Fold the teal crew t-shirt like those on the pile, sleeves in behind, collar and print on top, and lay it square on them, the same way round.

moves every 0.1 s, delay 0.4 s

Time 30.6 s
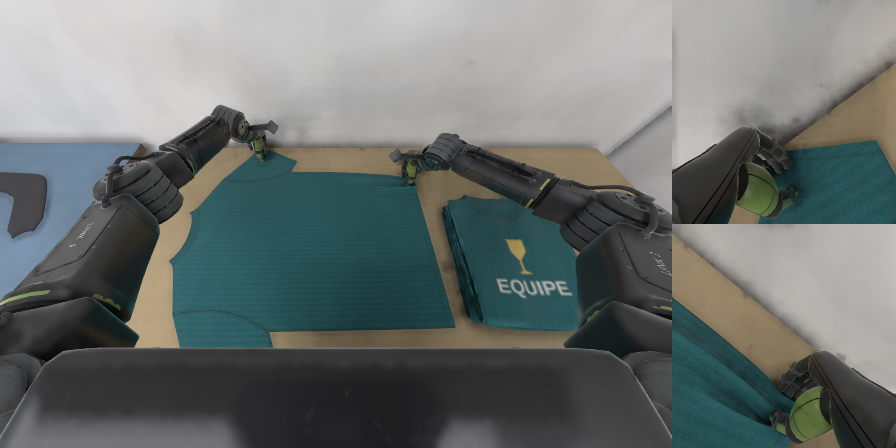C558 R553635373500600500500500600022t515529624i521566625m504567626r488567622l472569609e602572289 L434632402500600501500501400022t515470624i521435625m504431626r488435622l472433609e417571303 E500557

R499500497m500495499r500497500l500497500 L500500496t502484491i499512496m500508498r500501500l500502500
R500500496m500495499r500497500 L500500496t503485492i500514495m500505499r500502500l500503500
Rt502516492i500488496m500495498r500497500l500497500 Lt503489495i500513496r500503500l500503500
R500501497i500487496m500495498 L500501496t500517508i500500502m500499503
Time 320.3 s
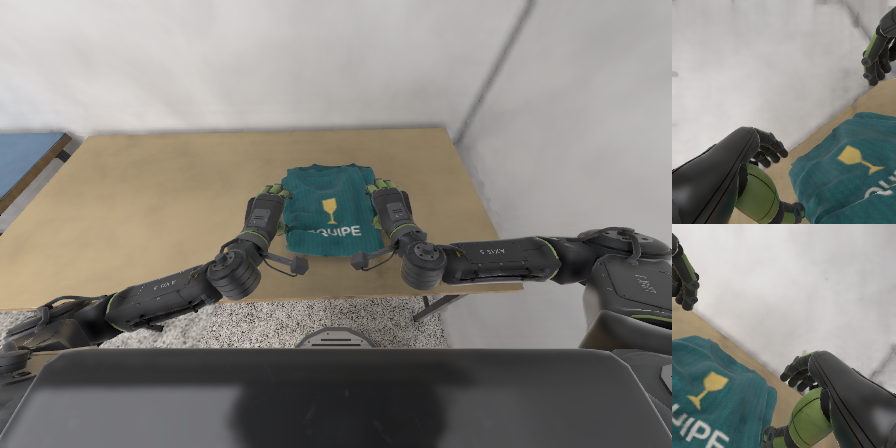C558 R519613329486581557486441580061t514509625i521585625m504585625r487585622l473587609e607582280 L466613326509581558492559420061t515491625i521415626m504415626r487415622l472413609e387600255 E500557

R498498513496500501500 L498499512496500499500
R498498514495501501500 L498498513495500499500e500492512
R497498515495501500500 L497498514495499499500e501492514
R497498516495500500500 L497498514495499499500
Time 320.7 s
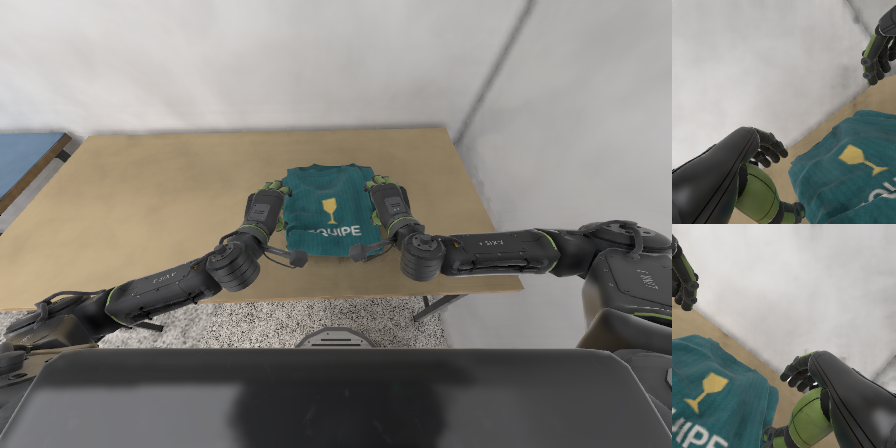C558 R518613332486583554485444582061t514509625i521585625m504585625r487585622l473587609e606580282 L466613329509583555493556417061t515491625i521415626m504415626r487415622l472413609e387600258 E500557

R497498517494500500500 L497499515494499500500
R498498518493500500500e494489510 L497499516493499500500
R497499518493500501500e494489510 L497499517493499499500
R497499519494501501500 L497499518494499499500
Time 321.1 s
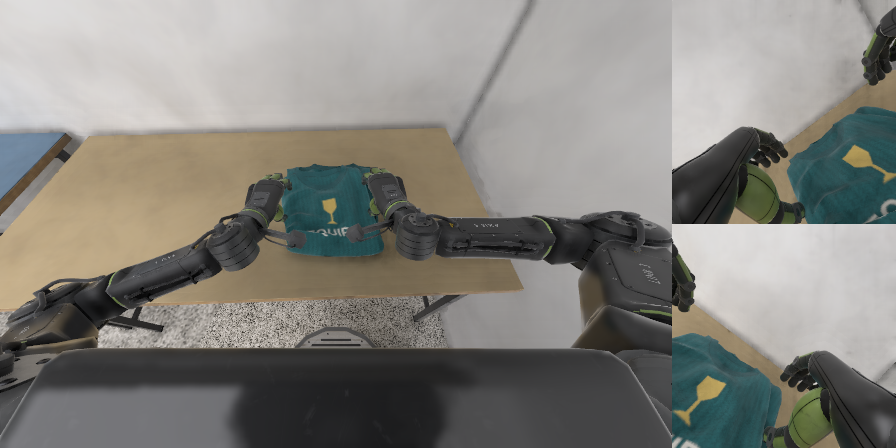C558 R517613338486587548487450586061t514509625i521585625m504585625r487585622l473587609e604578285 L465613335510587549494550413061t515491625i521415626m504415626r487415622l472413609e387597262 E500557

R497499519494501500500 L497499518494500499500
R497499519493500500500 L497499518493500499500
R497498520493500500500 L497499518493499499500
R497498520493501500500 L497499518493499499500
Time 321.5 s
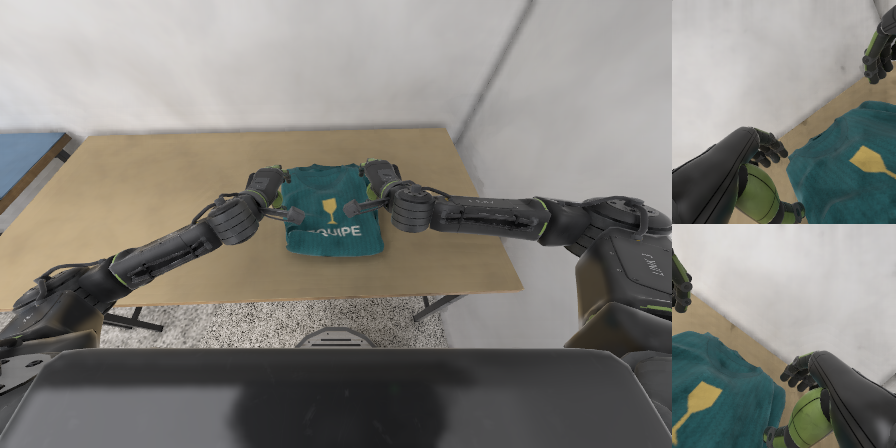C558 R516613346486591539487459590061t514509625i521585625m504585625r487585622l473587609e602574289 L463613342510591540495541409061t515491625i521415626m504415626r487415622l472413609e388595268 E500557

R497500519493501501500 L497500518493499499500
R498501519494501501500e489492510 L497501517494498499500
R498502519494501501500 L497503516494498499500
R498503519494501500500 L497504516494499499500
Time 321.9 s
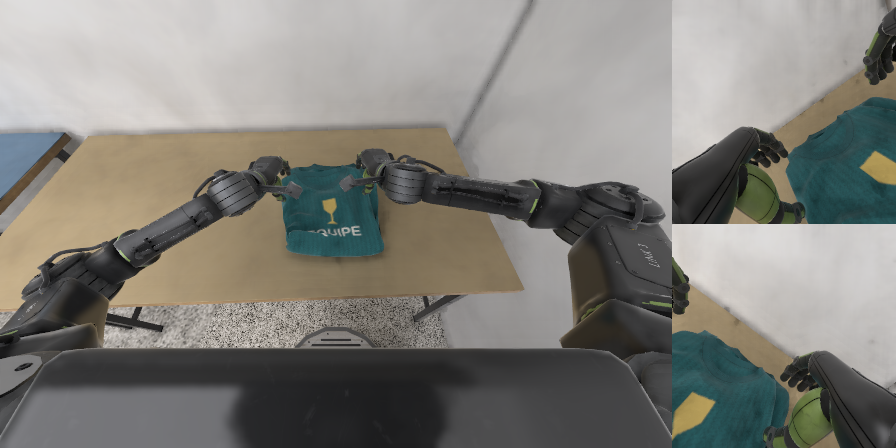C558 R514613355486595529487469594061t514509625i521585625m504585625r487585622l473587609e598571293 L462613350511595530497531405061t515491625i521415626m504415626r487415622l472413609e391592273 E500557

R498504518494501500500 L497504516494499499500
R498505517494501501500 L497505516495498499500
R498505516495501501500 L498506514495498499500
R498505515495501501500 L498506513495499499500
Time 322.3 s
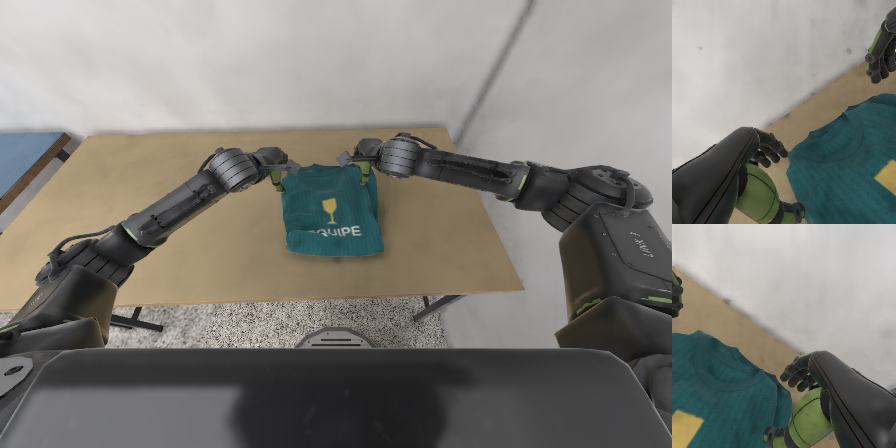C558 R513614363486597519489479597061t514509625i521585625m504585625r487585622l473587609e593567297 L461614358512597520499520402061t515491625i521415626m504415626r487415622l472413609e394590278 E500557

R498505513495501501500 L498506512495499499500
R499506513496501500500 L498506512496498499500
R499505512497501500500 L498505510496499500500
R499504510497501501500 L498505509496499500500
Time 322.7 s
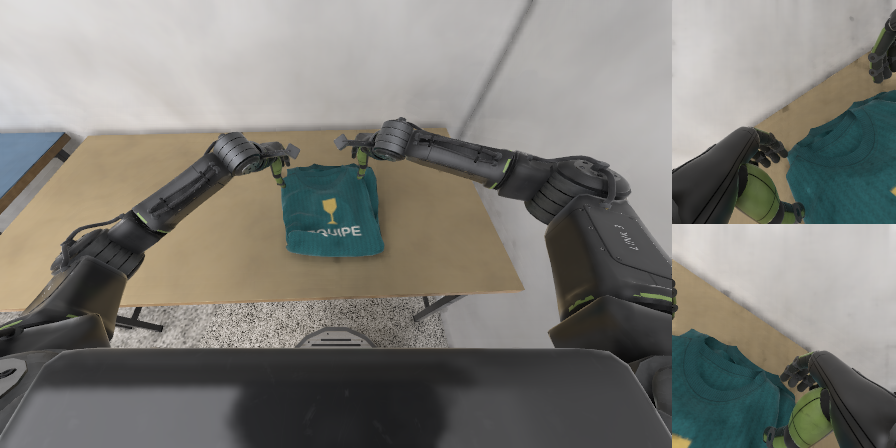C558 R512617371485598510490489599061t514509625i521585625m504585625r487585622l473587609e588567301 L460617364514598512502511401061t515491625i521415626m504415626r487415622l472413609e397590283 E500557

R499504509497501501500 L499504508497499500500
R499504507497500500500 L500503507498499499500
R500502504 L499502503
Re497497502 L500500500500500500500e500496502
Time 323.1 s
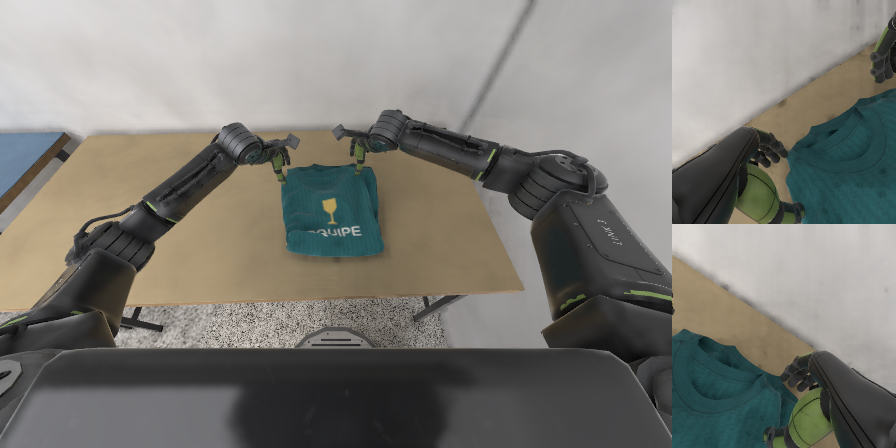C558 R511620377485599503492496600061t514509625i521585625m504585625r487585622l473587609e582567303 L459620370515599504503504400061t515491625i521415626m504415626r487415622l472413609e401589286 E500557

Le500496502
hold
hold
hold
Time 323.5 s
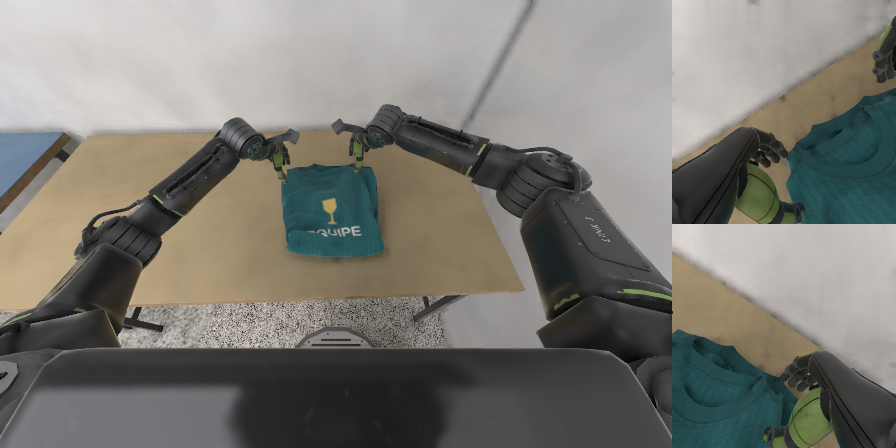C558 R510622380484599499492500600061t514509625i521585625m504585625r487585622l473587609e578567304 L458622373516599501504500400061t515491625i521415626m504415626r487415622l472413609e403588288 E500557

R501499499
hold
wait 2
R500501500 L501500500
R499503501 L501503501500499500500
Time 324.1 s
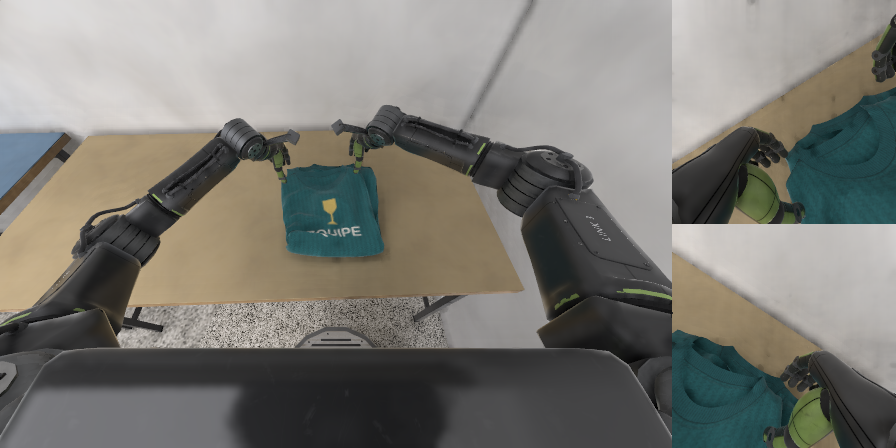C558 R510623380484599499492500600061t514509625i521585625m504585625r487585622l473587609e578567305 L458622373516599501504500400061t515491625i521415626m504415626r487415622l472413609e403588288 E500557

R499505502500499499500 L501505502500498500500
R498507502500498499500 L500505502500498500500
R497508502500498499500 L500505501500498499500
R498509502500499499500 L500506501500498499500
R499509502500498498500 L500507501500497499500
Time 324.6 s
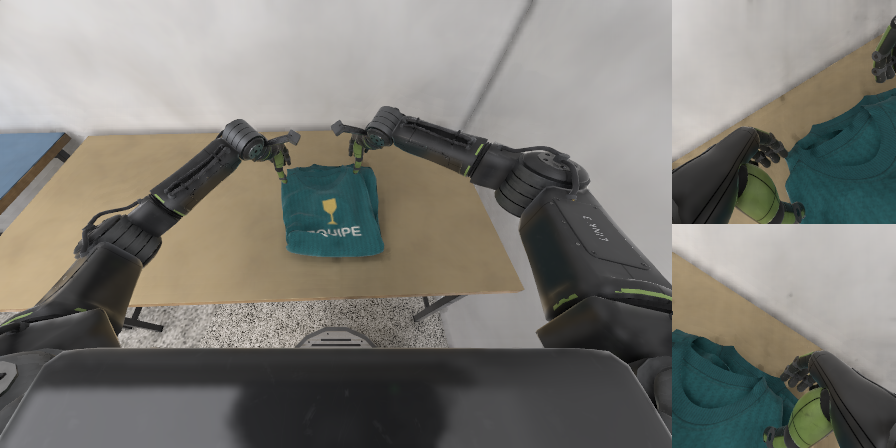C558 R510624381485599499492500600061t514509625i521585625m504585625r487585622l473587609e578567305 L458624373516599501505500400061t515491625i521415626m504415626r487415622l472413609e403588288 E500557

R499509502 L501508501
R499510501501499499500 L501508500501498500500
R500511500 L500508500
R500510499500499500500 L501507499
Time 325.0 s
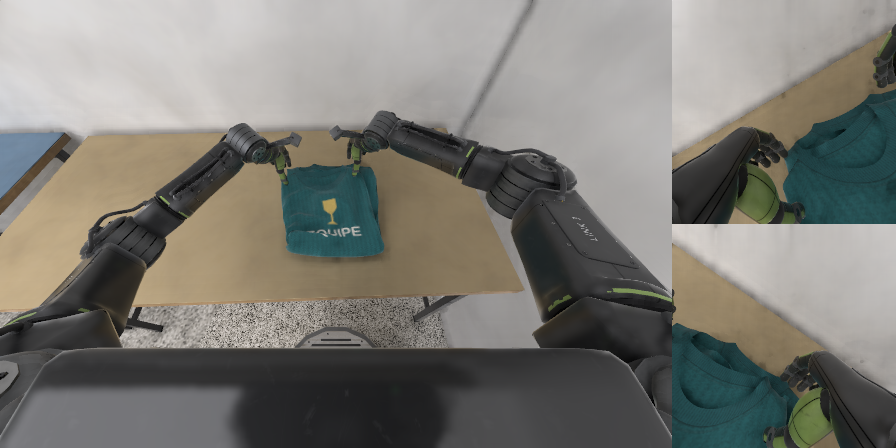C558 R509628382487599498489500599061t514509625i521585625m504585625r487585622l473587609e575569305 L458626375517599501508500400061t515491625i521415626m504415626r487415622l472413609e405589288 E500557

R500509499 L501507499500500500500
R501509499 L501507499
R501508499 L500506499
R500507499 L500504499
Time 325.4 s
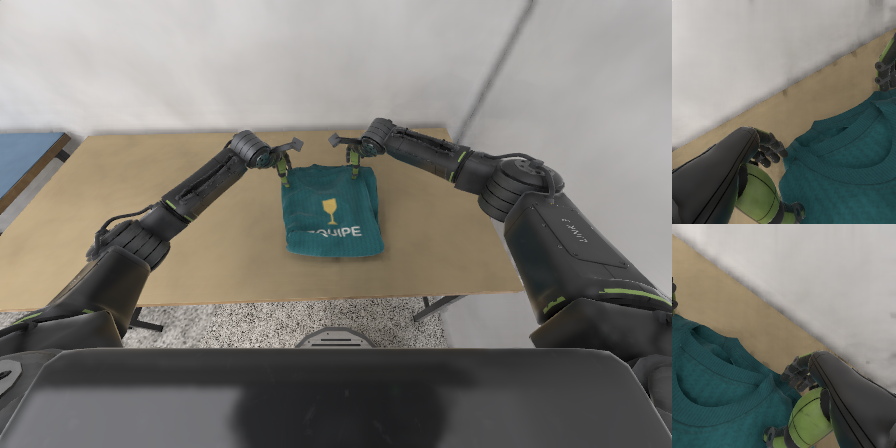C558 R509633383488599499488500599061t514509625i521585625m504585625r487585622l473587609e572571305 L458631375517599502511500401061t515491625i521415626m504415626r487415622l472413609e406591288 E500557

R500505499 L500503499
R501503499 L500502499
Rt501500500
hold
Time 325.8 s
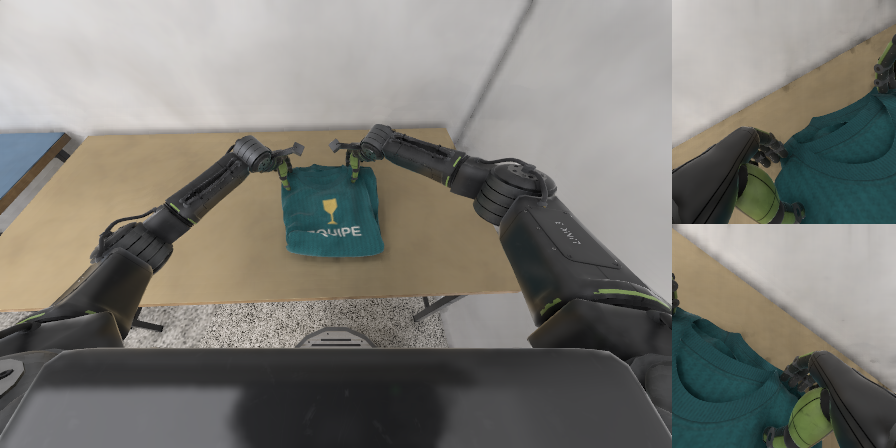C558 R509637383488599498487500599061t515509625i521585625m504585625r487585622l473587609e571573305 L458634375517598502511500401061t515491625i521415626m504415626r487415622l472413609e407592287 E500557

hold
hold
R500500499499500500500 L501500499
R500501499498500500500 L501502499499500500500m500501500r500504500l500504500
R500501499497500499500t499500500 L500503499r501500500l501500500
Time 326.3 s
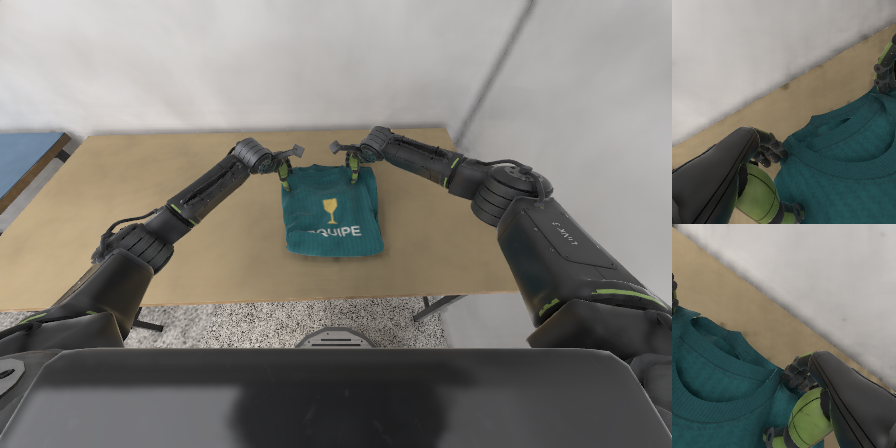C558 R509638384488599498487500599061t515509624i521585625m504585625r487585622l473587609e570574305 L458635376517598502511500401061t515491625i521415626m504415626r487415622l472413609e407593287 E500557

R500501499497500499500i500499500r500497500l500497500 L500502499499500500500r500503500l500502500
R500500498t500508500i500495500m500498500r500494500l500494500 Lt501491499i500504499m500503499r500504500l500503500
R501500497t501517499i500491500m500495500 L501500498t501481498i500509499m500505499
R502500496t502526496i500487499m500492499r500496500l500497500 L501500497t502473496i499514499m500508499r500504500l500504500
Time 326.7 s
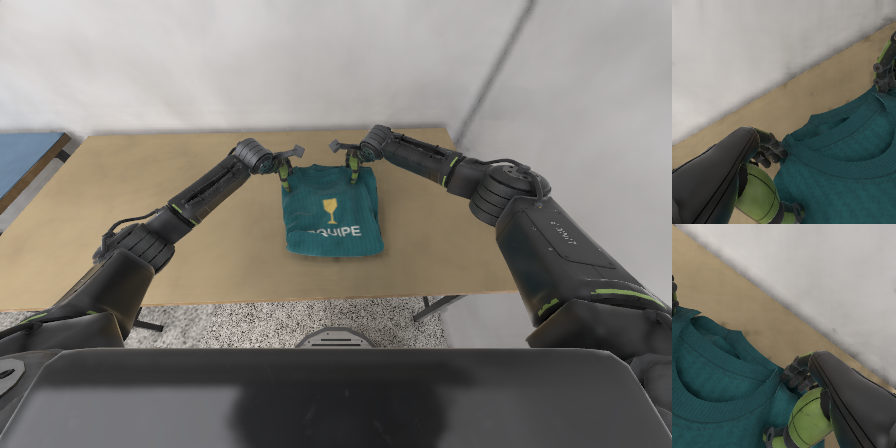C558 R509638384488599496487503599061t516509624i521585625m504585625r487585622l473587609e570574305 L458636376517598501511499401060t515491625i521416626m504415626r487416622l472415609e407593287 E500557

Rt502526495i500486499m500491499r500495500l500496500 Lt502476495i499514499m500510499r500506500l500506500
R501500498i500489499m500491499r500492500l500493500 L501499498t501487497i500511499m500509499r500509500l500509500
R501500498t500508498m500493499r500492500l500492500 L501499498t500497499m500507499r500509500l500508500
R501500497t499498501i500499500m500497500r500496500l500496500 L501499497t499505502i501500500m500502500r500504500l500504500
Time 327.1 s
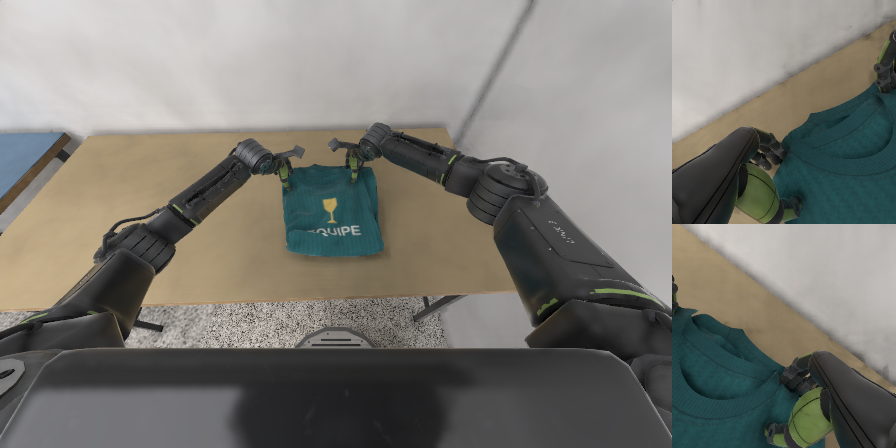C558 R509639383489599493487505599048t516517624i521578625m504582625r487580622l473581609e568573306 L459636375517598500511498401044t515479624i521422625m504419625r488420622l473418609e407593287 E500557

R501500496t498490503i500503501m500500501r500500499l499500500 Lt499512503i500496501m500499501r500499500l500499500
R501500496t498485504i500506501m500502501l500502500 L501499497t498515504i500494502m500497502r500497500l500497500
R501500496t498488503i500502501m500499501r500499500l500499500 L501499497t499511503i500497501m500500501r500499500l500499500
Rt498490502i500501500l500499500 L501499497t499508501r500501500l500501500
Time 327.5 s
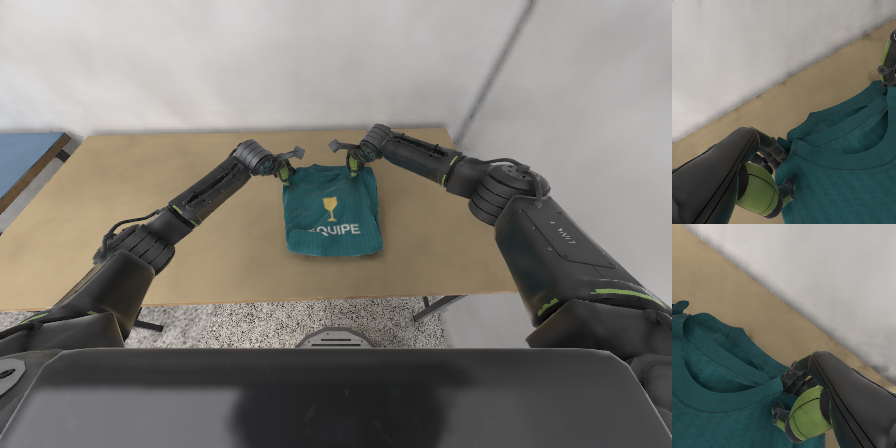C558 R509639382489599494487505599017t517537620i521567624m504571624r487572622l473574609e569574305 L459637375517599500511499401015t517463620i521434624m504430624r488430622l473427609e407593287 E500557

R501500497t499496501i500497500m500496500r500496500l500496500 L501499497t500501501i500503500m500504500r500504500l500504500
R501500496t500506499i500496499m500499499r500494500l500495500 L501499497t500493499i500504499m500501500r500506500l500506500
Rt501515496i500492498m500497498 Lt501485497i500508498m500502499
R501500496t501523493i500488497m500495498r500496500l500497500 L501499497t502477493i500512497m500505498r500504500l500504500
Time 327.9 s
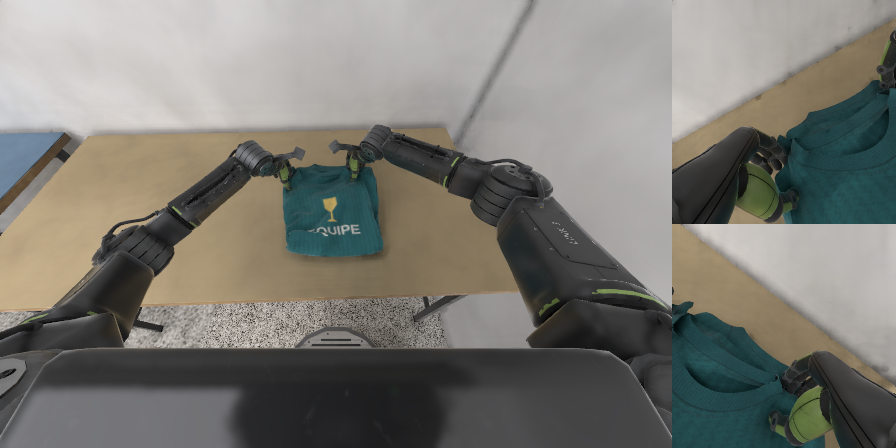C558 R509639382489599494487505599030t516527624i521571626m504572625r487572622l472574609e570574305 L459636374517598501511499401032t515475624i521429626m504428625r488428622l473426609e407594286 E500557

R502500497t501520493l500498500 Lt502479492i500511497m500506498
Rt501514495i499492498m500495499r500497500l500497500 L501499498t502486495i499508498m500505499r500502500l500503500
R501499498i499493498m500496499r500497500l500497500 Lt501492497i499507498m500504499r500503500l500503500
Rt500508497m500496500r500497500l500497500 L501498498t501492498m500503500r500503500l500503500
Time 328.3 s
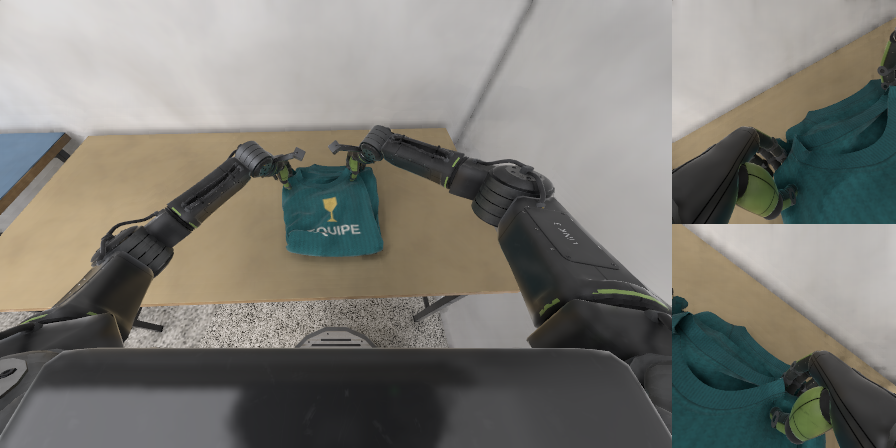C558 R509639381489599493487505599017t516534622i521565624m504568624r487567622l472569609e571574305 L459636373517598500511498401018t515466623i521435624m504431625r488434622l473432609e406594286 E500557

R500499497t500509497i500492498m500496500r500497500l500497500 L501498498t501492497i500509498m500503500r500503500l500503500
R500499497i500491498 L501498498t501491497r500503500l500503500
R501499497t501510496m501496499r501497500l500498500e500497501 L501499497t501490496i500511497m500503500r500503500l500503500
R501499497i500490497m501495499l500498500 Lm500503500
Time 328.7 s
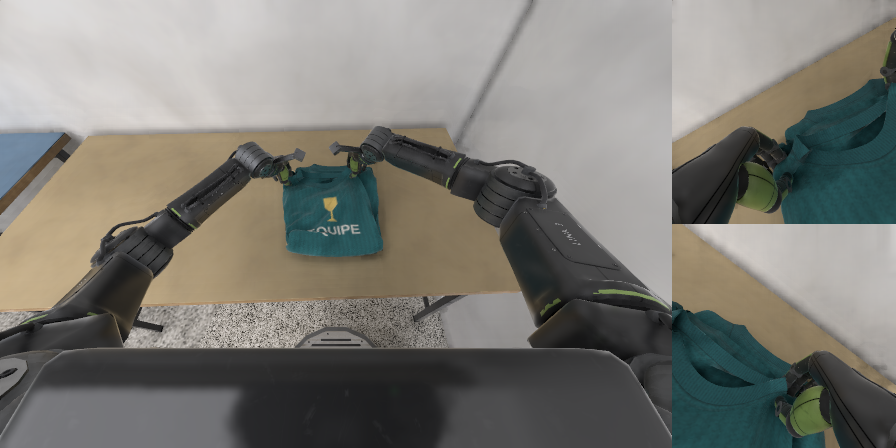C558 R509639380489599494487505599002t517545619i520561623m504564623r487564622l472565609e572574305 L459637373517598500511498401001t516454619i520440623m504438623r488437622l473435609e406594286 E500557

R501498497t501511496i500489497r500497500l500498500 L500498498t501489495i500512496m500504499r500502500l500502500
R501499497 L501498498t501488495r500502500l500502500
R501499497t500512495m500495499l501498500 L501498498i499512496
Rt500513494i499488496r500498499 Lm500503499
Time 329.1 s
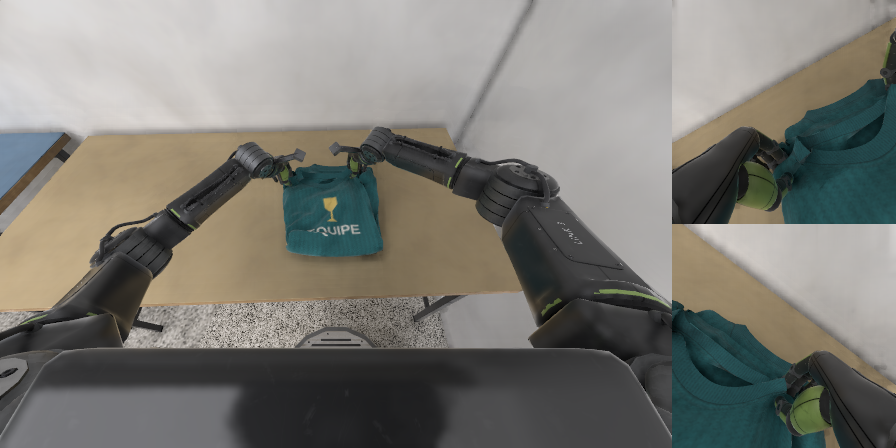C558 R509638380489599494487505599001t517546620i521561624m504562624r487561622l472563609e572573305 L459636372517599501511499401000t516454620i521440624m504439624r488441622l473439609e406594286 E500557

Rm500494498l500498500 Lt501488495i499513496m500504499r500501500l500501500
Rr500498500
Ri499487496l500499500 Lt501487494i499514495r500501500l500501500
Lt501486494m501504499r500501500l500501500
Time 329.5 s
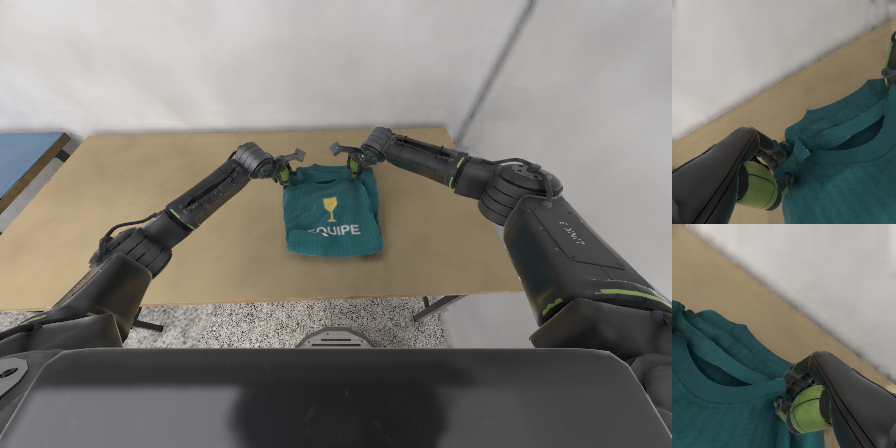C558 R509638379489599494487505599000t517546620i521560625m504561625r487559622l472560609e573573305 L459636372517599501511499401000t517454620i521440625m504440624r488443622l473441609e406594285 E500557

Rt501514494r500499500l500499500 Li499514495r500501500
Rm500494498 Lr500501500l500501500
Rr500499500 Li500515495m500504498r500501500
R500498499t501515493i499486495r500498500l500499500 L501497499l500501500
R501496499 L501495499t501485493r500501500
R501494499 L501494499m500504498
R501492499 L501493500t501485493
R501491499 L501491500l500501500
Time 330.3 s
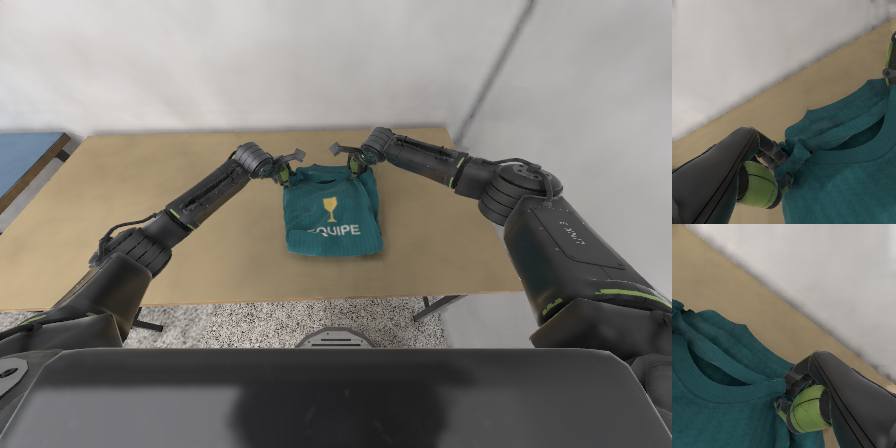C558 R510638379489599494487505599000t517546621i521560625m504560625r487557622l472558609e573573305 L459636372517599500511499401000t516454621i521440625m504442624r488445622l473443609e406594285 E500557

R501490499 L501490500i499515495
R501490499 L501491500
R501490499 L501491500i499516494m500504499
R501491499 L501491500r500501500
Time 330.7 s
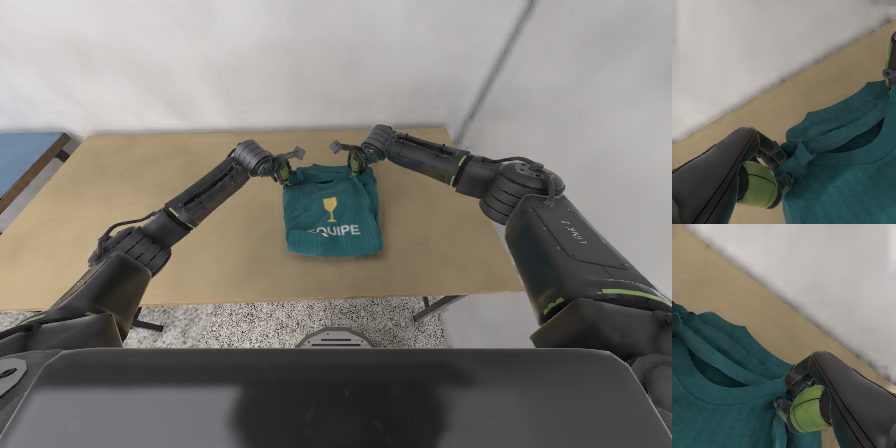C558 R510636379489599494487505599000t517545621i521560625m504560625r487555622l472557609e573572305 L459634372517599500511499401000t517454621i521440626m504442624r488446622l473443609e406593286 E500557

R501492499 L501491500t501484493
R501493499 L501493500m501504499
R501494499 L501494499
L501496499l500501500
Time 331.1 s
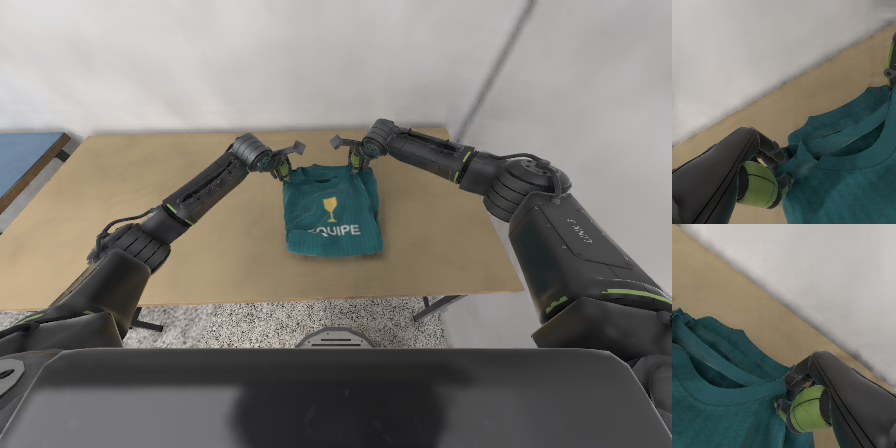C558 R510633379489599494487505599000t517545621i521560625m504559625r487555622l472557609e574570305 L460630372517599500511498401000t517454621i521440626m504443624r488446622l473444609e406592287 E500557

L500497499r500501500
R500498498 Li499517494
hold
Lt501483492
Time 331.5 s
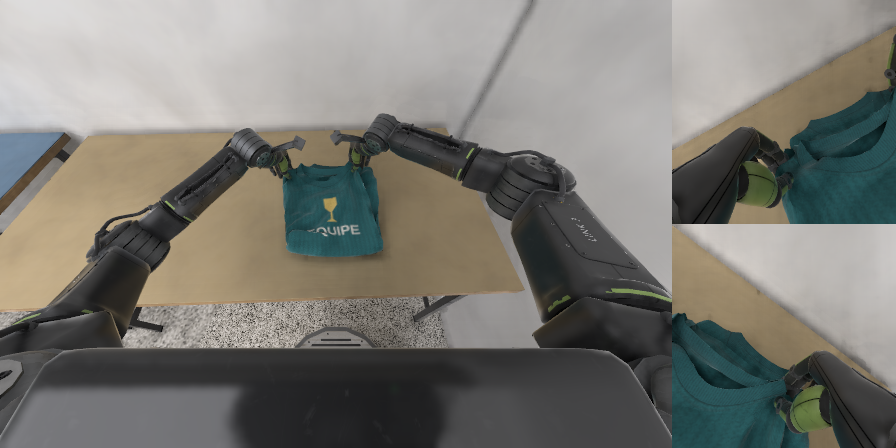C558 R510630379489599494487505599000t517545621i521560625m504559625r487555622l472557609e575569305 L460628372517599500511498401000t517454622i521440626m504444624r488447622l473444609e406591288 E500557

Lm500504498
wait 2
R501497499500501500500 L501497500m500504498
R502495500 L502495501
R503494500501501500500 L503494502500501500500
R503493500 L503493502501502501500
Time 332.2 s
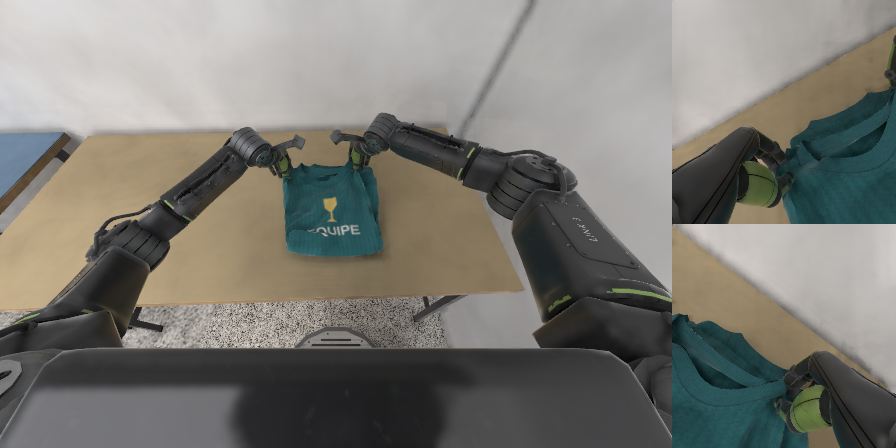C558 R510630379489599494487505599000t517545621i521560625m504559625r487555622l472557609e575569305 L460627372517599500511499401000t517454622i522440626m504444624r488448622l473445609e406591288 E500557

R503493501501501501500 L503492503501502501500l499501500
R504493501501501501500 L503492504
R504493501502501500500 L503493505500502501500
R504493502502502500500 L504493505501503501500
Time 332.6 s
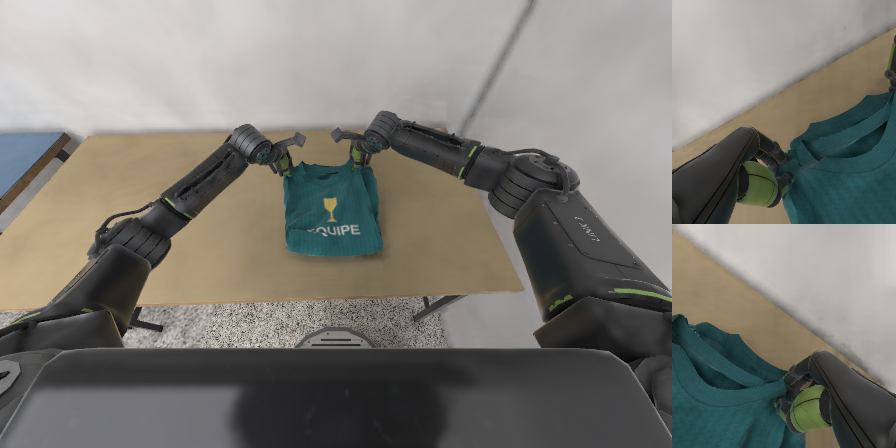C558 R511628379489599494488504599000t517545621i521560625m504559625r487555622l472557609e576569305 L461626373517599500510499401000t517454622i522440626m504444624r488448622l473445609e406590288 E500557

R504495502 L505494506
R505496503501501500500 L505496506501501500500
R505496503502501501500 L505496507502502501500
R505497503502501501500 L505496507502502501500
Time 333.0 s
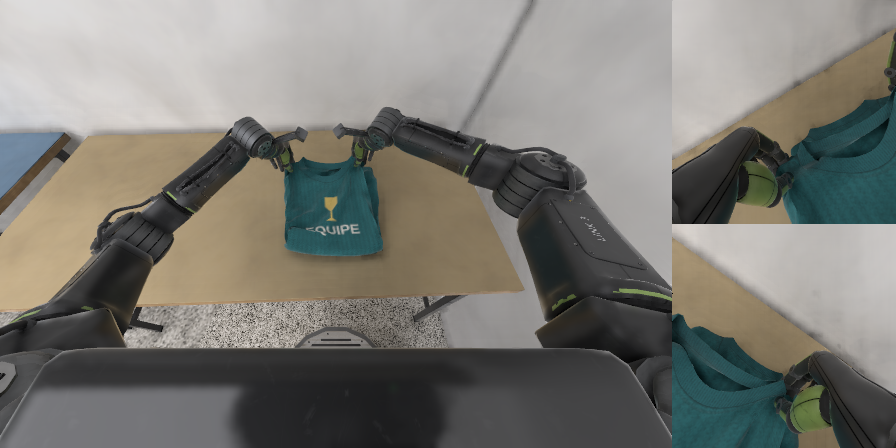C558 R512626381488599497490502599000t517545621i521560625m504559625r487555622l472557609e577568305 L462623376516599500507499400000t517454622i522440626m504444624r488448622l472446609e408589290 E500557

R505498504502501501500 L505496507501502501500e506494507
R505498504502501501500 L504497508501501501500
R505498504 L504497508501501500500
R504498504501501500500 L504497506501501500500
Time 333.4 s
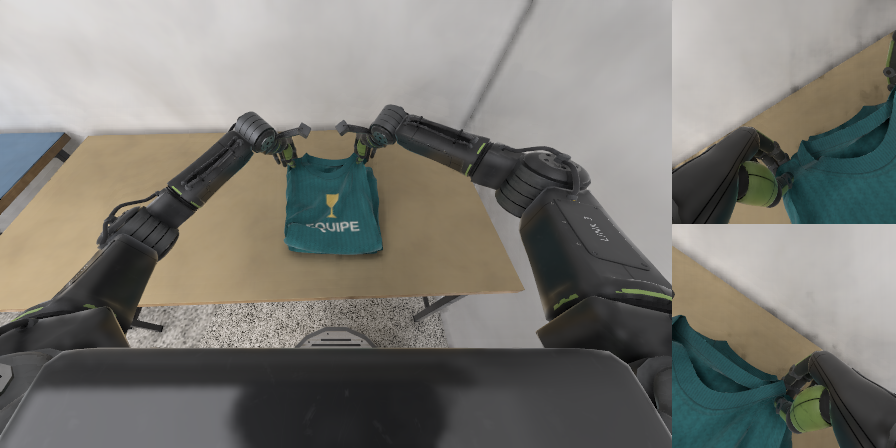C558 R514624383487599499492500600000t517545621i521560625m504559625r487555622l472557609e578567304 L464622379515599502504501400000t517454622i522440626m504444624r488448622l472446609e410588292 E500557

R503498503502501500500 L503498505501501500500
R503498502 L503498505501501500500
L502498503501501500500
Rm500494497
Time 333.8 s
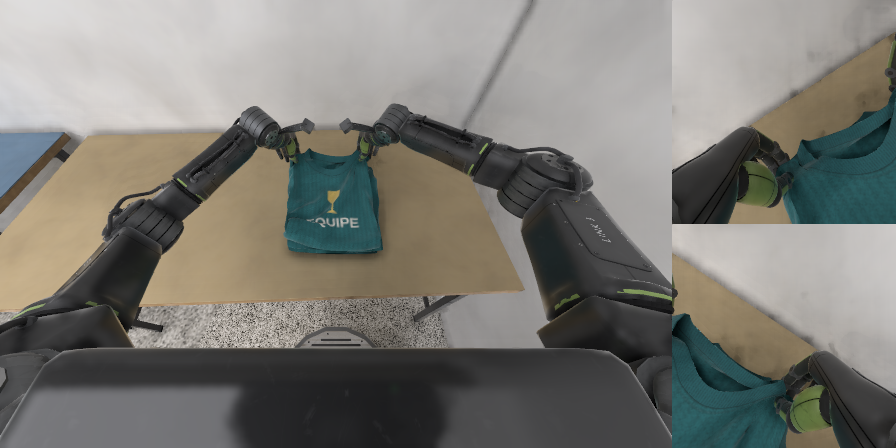C558 R516624385486599501493498600000t517545621i521560625m504559625r487555622l472557609e579567304 L466621383514599503502502400000t517454622i522440626m504444624r488448622l472446609e413586295 E500557

hold
hold
hold
hold
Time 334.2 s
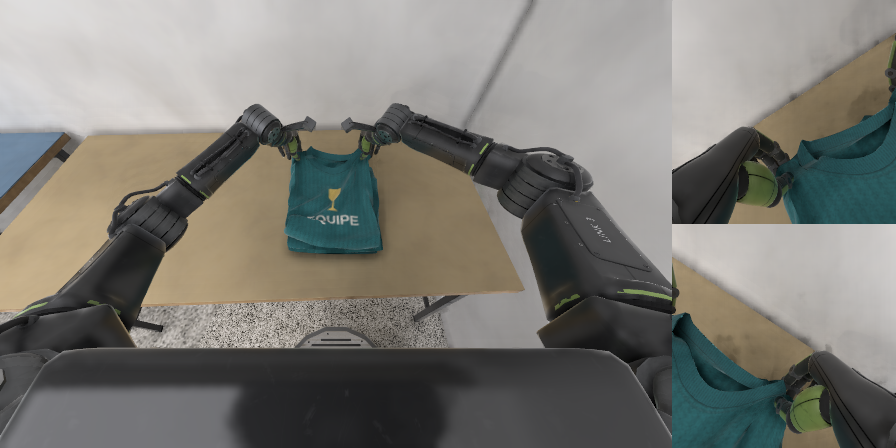C558 R517624386486599503494497600000t517545621i521560625m504559625r487555622l472557609e579567304 L467620385514599504501504400000t517454622i522440626m504445624r488448622l472446609e414585296 E500557

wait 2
R500500500 L501500499
R501503500501501500500e497499501
R501505501 L502501499
R502505502502500501500 L502501499501500500500
R503507502 L502502499
R504507502502501500500 L502502499501500500500
R502508503 L503502499501500500500
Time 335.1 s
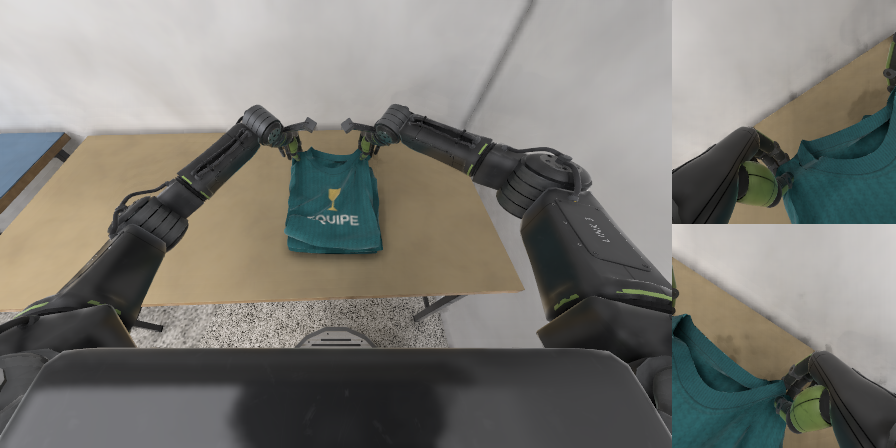C558 R517625387486599503494496600000t517545621i521560625m503559625r487555622l472557609e578567304 L467621385514599504501504400000t517454622i522440626m504445624r488448622l472446609e415585296 E500557

R502509503502500500500 L503502499501500500500
R503508502 L502502499501500500500
R503507502502501500500 L502502499
R503507503 L502502499501500500500
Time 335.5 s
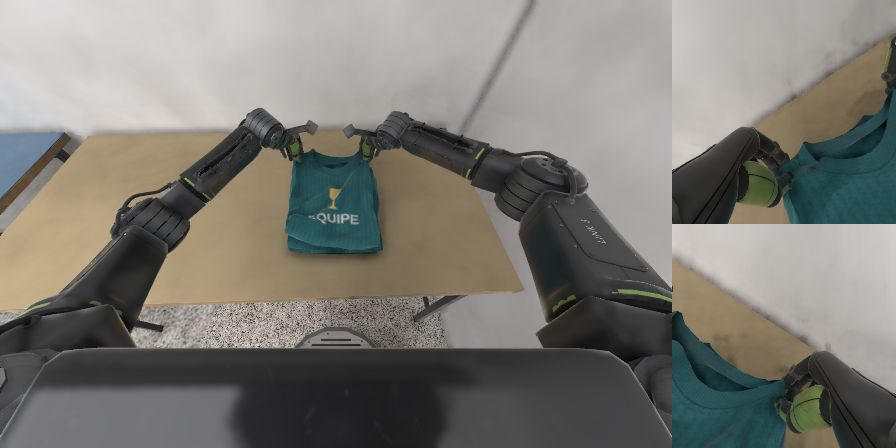C558 R518628388486599505495494600000t517545621i521560625m503559625r487555622l472557609e578569304 L468622385514599505501505400000t517454622i522440626m504444624r488448622l472446609e415586296 E500557

R502506502 L502501499
R501505501502500500500 L502501499
R501504501t501513494i500487495m501495498 L502500500501500500500
R502502501t500509497i500489497m501496499 L501500499
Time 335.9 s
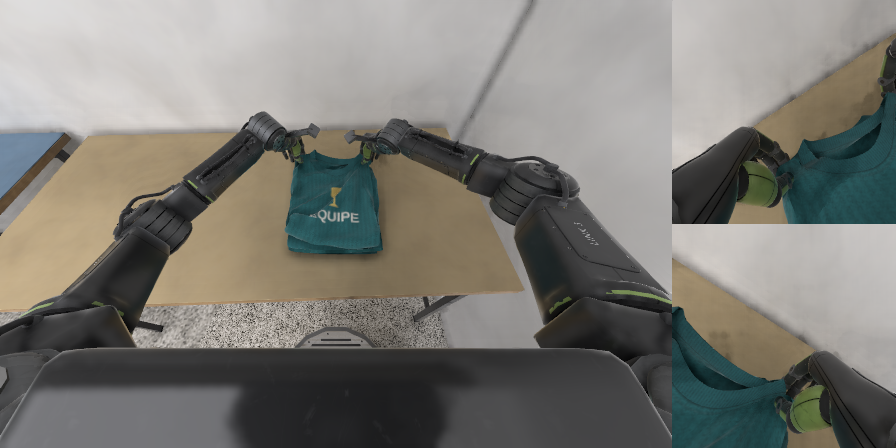C558 R519632390486599508495491600000t517545621i521560625m503559625r487555622l472557609e577572303 L469624385514599506501506400000t517454622i522440626m504444624r488448622l472446609e416587296 E500557

R501499502t500508497i500490497m501497499
R500498502t499503499i499493498m500498499r500501500l500501500
R500498502t498493501i499500499m500502499r500506500l500506500
R500498501t498485503i500505500m500505500r500508499l500509500
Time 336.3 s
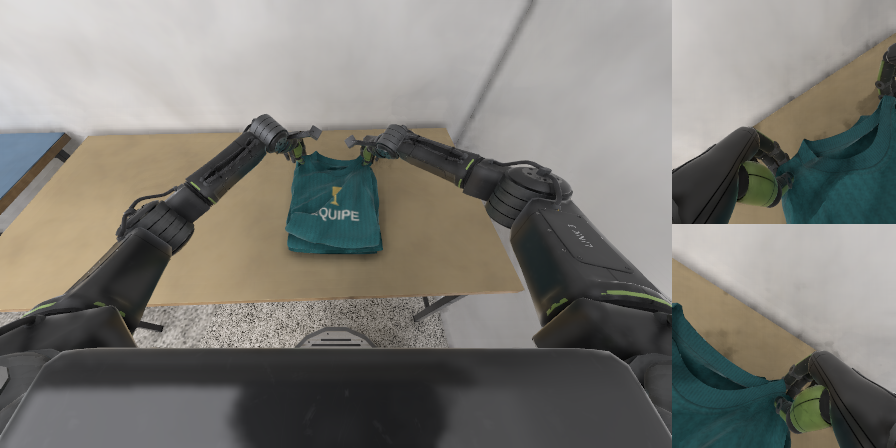C558 R520635391486599510496490599000t517545621i521560625m503559625r487555622l472557609e576573303 L470625386514599507501507400000t517454622i522440626m504444624r488448622l472446609e417587296 E500557

R500498501t498486502r500508500
R500498502t499486502i500508501m500507501r500509500l500508500
R500498502t500493500r500506500
R500498501t500493500i500506500m500507500r500507500l500507500
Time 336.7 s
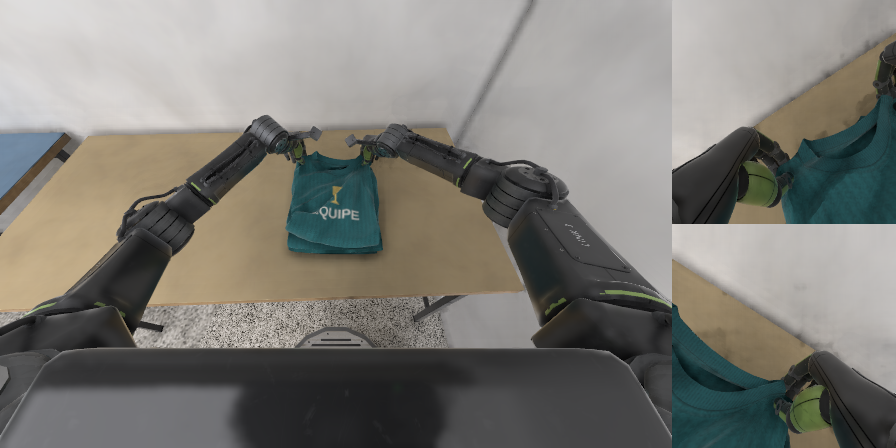C558 R520635393486598510496490599001t516543622i521559625m504559625r487557622l472559609e575573304 L470625386514599507501507400000t517454622i522440626m504444624r488448622l472446609e416588296 E500557

R500498501t500497500m500504500r500504500
R500498501t500494500i500506500m500506500r500507500l500507500
R500498502r500504500
R500498502t500493500i500507500m500507500r500507500l501506500
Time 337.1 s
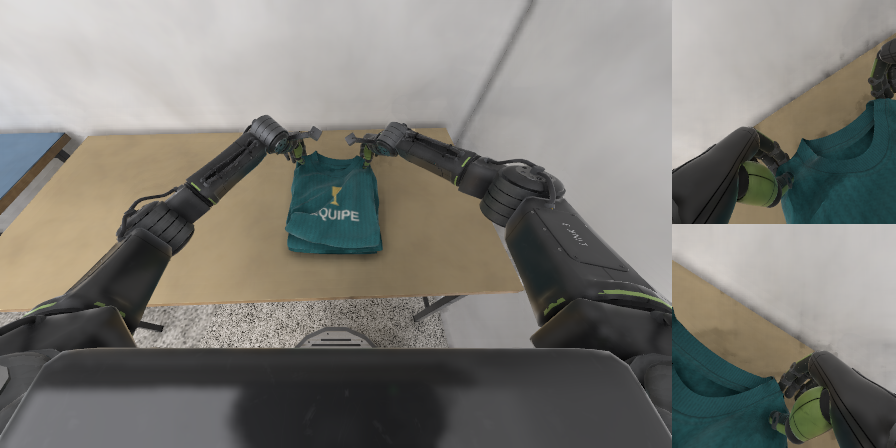C558 R520635394486598510496489599026t515526625i521567626m504567625r487567622l472569609e574573304 L470625386514599507501507400000t517454622i522440626m504444624r488448622l472446609e416588295 E500557

R500498501i500504500m500504500r500504500
R500496500t500495500i500504500m500504500r500504500l500504500
R500494499t500496500i500503500m500503500r500503500l500503500
R501492498
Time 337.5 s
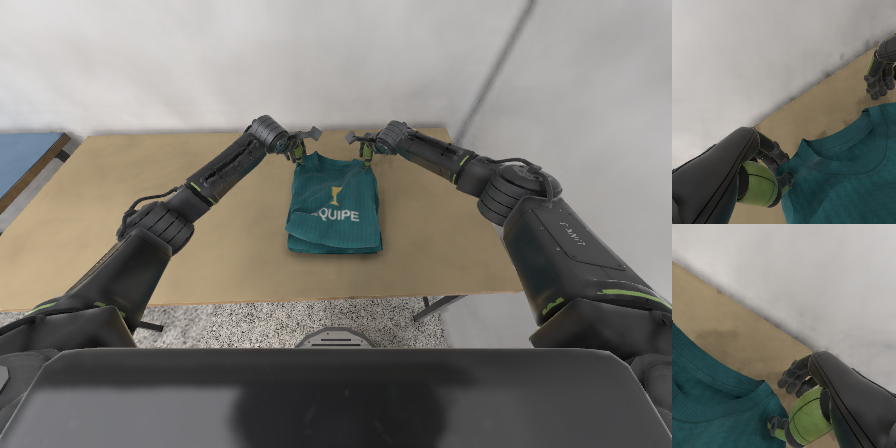C558 R520635395486598510496489599038t515521624i521574626m504574625r487574622l472577609e572573304 L470625386514599507501507400000t517454622i522440626m504444624r488448622l472446609e416588296 E500557

R501491498t501497500i500503500m500503500r500503500l500503500
R501490498
R501489498t500497500i500503500m500503500r500503500l500503500
R500487498t500498500
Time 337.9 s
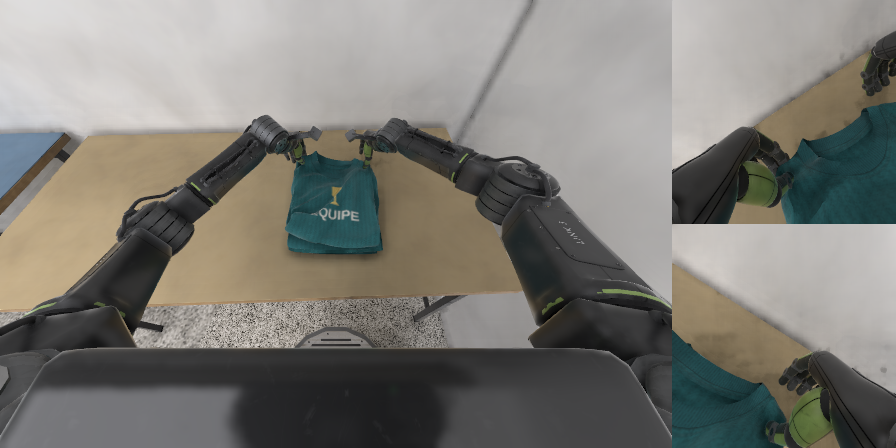C558 R520634396486598510496489599049t514515624i521579626m504579625r487580622l472582609e572572305 L470625386514599507501507400000t517454622i522440626m504444624r488448622l472446609e416588295 E500557

R500486497501500500500
R500485493502499500500t500499500e508492500
R500485489502498500500
R500485486502498500500
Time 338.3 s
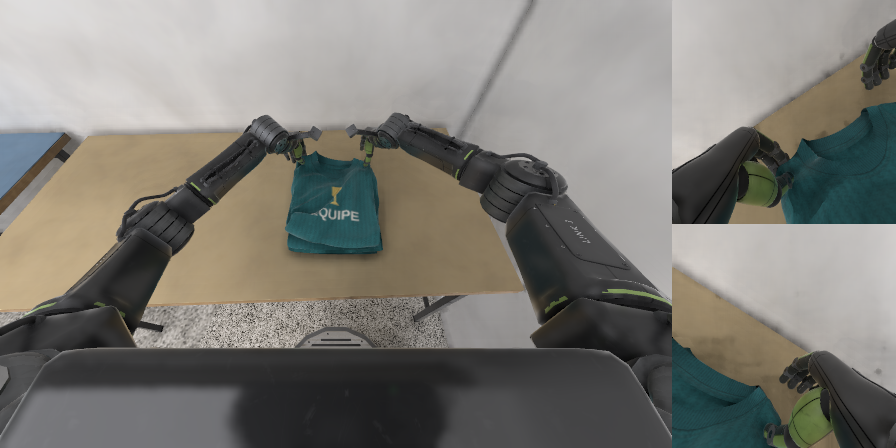C558 R520630396486598510496489599055t515512624i521582626m504582625r487583622l472585609e573571305 L470625386514599507501507400000t517454622i522440626m504444624r488448622l472446609e416588295 E500557

R499486483502498501500
R499487482502498501500
R499488482502498500500t500499500i500501500m500501500r500501500
R499490483
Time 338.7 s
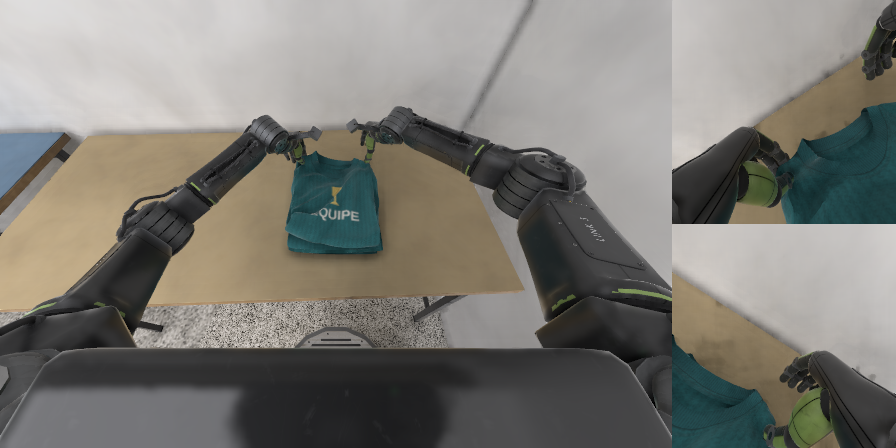C558 R520624394486598512494487599058t515510624i521583626m504583625r487584622l472586609e578568304 L470625385514599507501507400000t517454622i522440626m504444624r488448622l472446609e416588295 E500557

R500491486501499500500
R500494491
hold
hold
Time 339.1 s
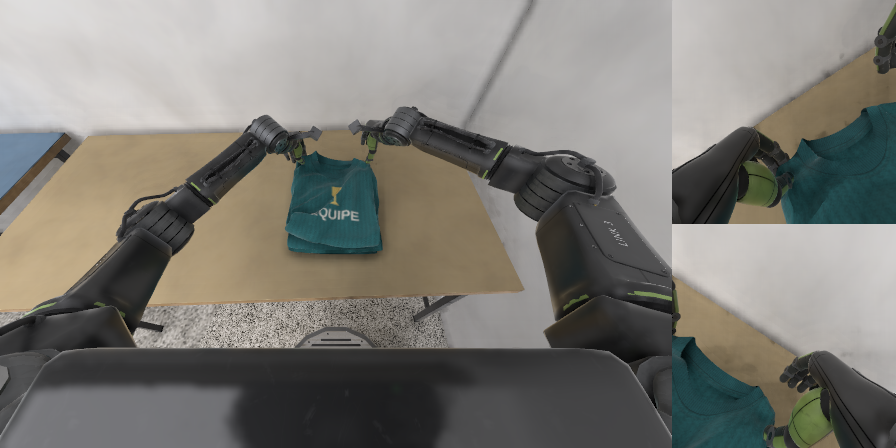C558 R520618387485598515492484598059t515510624i521583626m504584625r487584622l472586609e585567302 L470625386514599507501507400000t517454622i522440626m504444624r488448622l472446609e416588296 E500557

hold
hold
hold
hold
